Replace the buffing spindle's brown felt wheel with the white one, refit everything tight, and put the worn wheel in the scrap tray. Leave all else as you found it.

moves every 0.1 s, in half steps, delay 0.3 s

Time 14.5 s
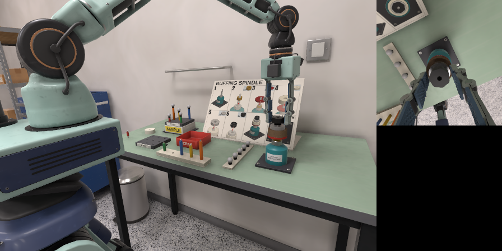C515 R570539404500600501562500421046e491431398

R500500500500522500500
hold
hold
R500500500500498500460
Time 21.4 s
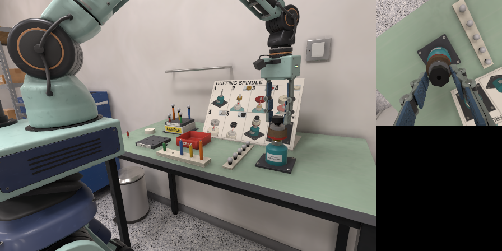C515 R570538404500600500445500583046e498426376

R500500500500608500500
R500500500500608500500
R498500500502608500500
R500500500502608500500
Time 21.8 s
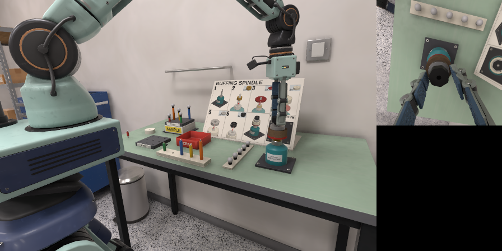C515 R570538404500600500532500595046e495426383

R500500500500606500500
R500502500500604500500
R500502500502608500500
R500500500502606500500
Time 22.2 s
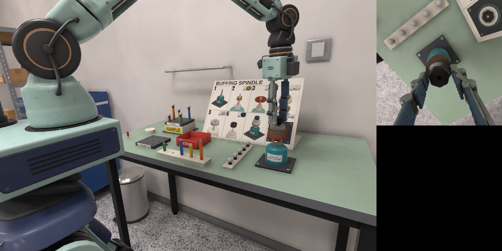C515 R570538404500600500587500550046e494427388

R500500502500604500500
R498500502500606500500
R500500500500606500500
R500500498502606500500
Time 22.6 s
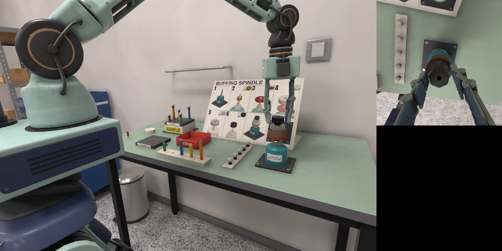C515 R570538404500600501596500471046e492429394

R500502500502602500500
R500500500500574500500
R500500502500544500500
R500500500500520500500
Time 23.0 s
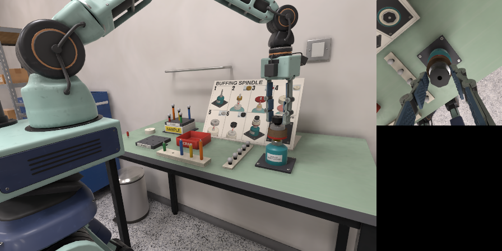C515 R570538404500600501536501407046e489432401

hold
R500500500500500500500
R500500500500500500460
R500500500500500500460
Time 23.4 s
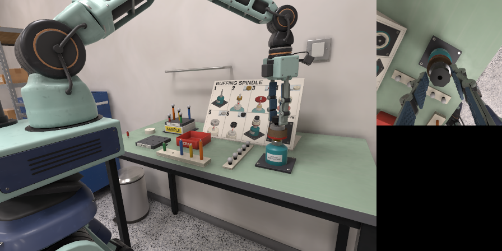C515 R570538404500600500516500401046e489433403

R500500500500500500460
R500500502500500500463
hold
hold
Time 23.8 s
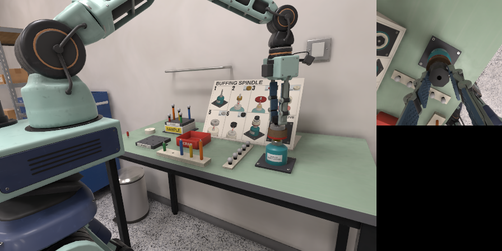C515 R570538404500600500516500401036e489433403

hold
hold
R500500502500454500500
R500500502500408500500
R500500502498394500500
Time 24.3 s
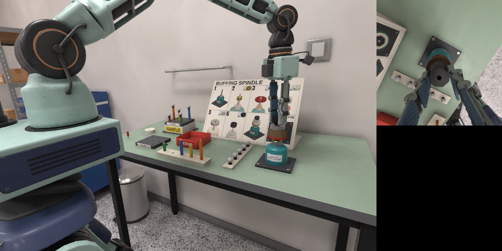C515 R570538404500600500516500401035e489433403

R500500502498394500500
R500500502498394500500
R500500502498394500500
R500500502500392500500
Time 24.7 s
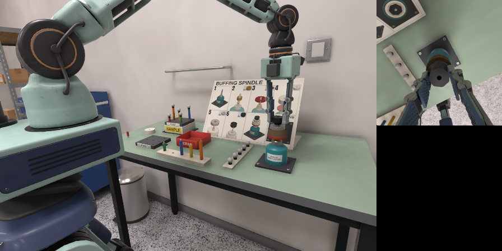C515 R570538404500600500572500431035e490431399

R500500502500392498500
R500500502500394498500
R500500502500392500500
R500500502500392500500
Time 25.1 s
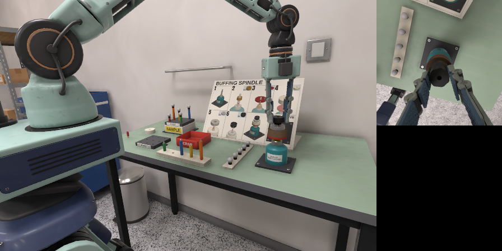C515 R570538404500600500600500505035e492429393

R500500502500394500500
R500500502500392500500
R500500502500394500500
R500500502500394500500
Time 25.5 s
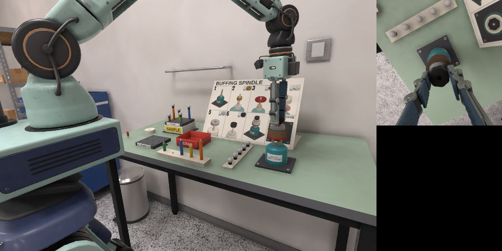C515 R570538404500600500565500576035e494427387

R502500502500394500500
R502500502498392500500
R502500502498392500500
R500500502498392500500e513500466
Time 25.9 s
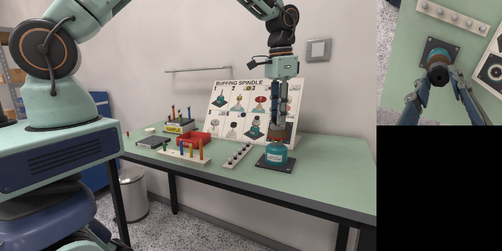C515 R570538404500600500480499598035e497426379

R500500502498392498500
R500500500500392498500
R500500500500394498500
R500500500500394498500
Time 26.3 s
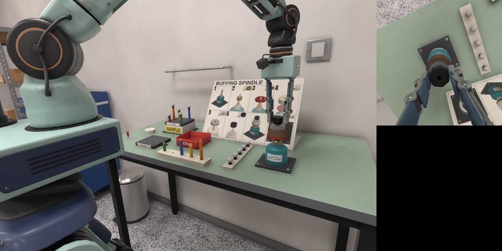C515 R570538404499600500414500551035e500426372

R500500502500394498500
R500500500500392498500
R500500500500392498500
R500500500500392498500
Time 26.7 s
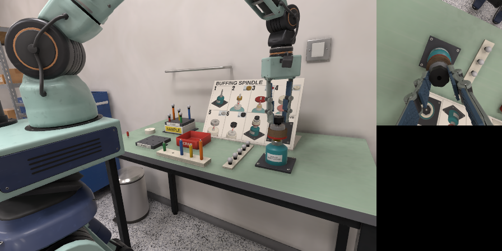C515 R570538404499600500401499483035e501427368

R500500500500392498500
R500500500500392498500
R500500500500392500500
R500500500500396500500
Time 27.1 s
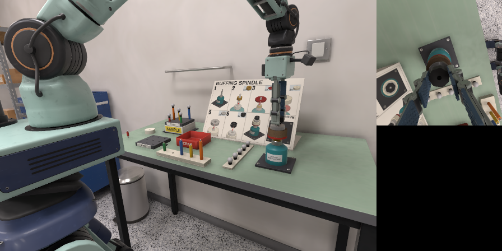C515 R570538404500600500445500417035e504429362

R500500500500398500500
R500500500500424500500
R500500500500456500514
R500500500500480500511
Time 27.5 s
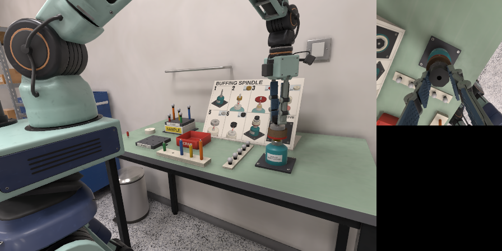C515 R570538404500600500522500403035e506431356

hold
hold
R500500500500500500500
hold
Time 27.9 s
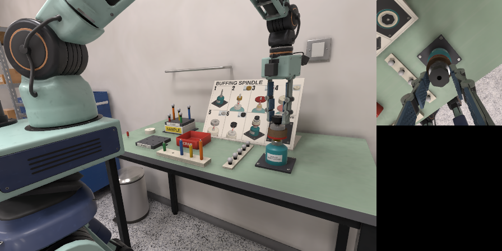C515 R570538404500600500550500414046e507433353

hold
R500500500500544500500
R500500500500588500500
R500500502500604500500
R500500500500604500500
R500500500500604500500
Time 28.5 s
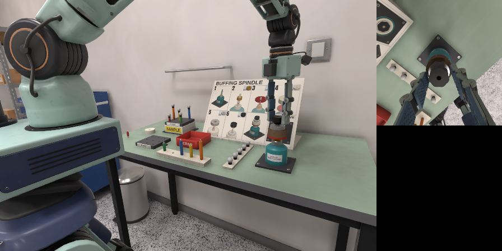C515 R570538404500600500519500402046e506431356

R500500500500602500500
R500500500500602500500
R500500500502606500500e491492519
R500500500502604500500
